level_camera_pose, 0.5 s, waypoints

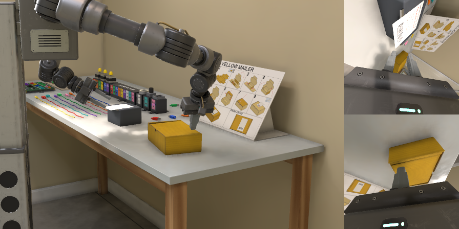R 79 495 1910, -14 90 42, -94 1 -33, 0. L -283 484 2267, 87 49 -10, 50 -85 15, 30. Base. Camera 595, 0 23 97, 100 -1 0
R520624728486590542406501467000 L429621817587549490550415515030 B500500500

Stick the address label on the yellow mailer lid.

R520624727 L419622825587549503546417531030
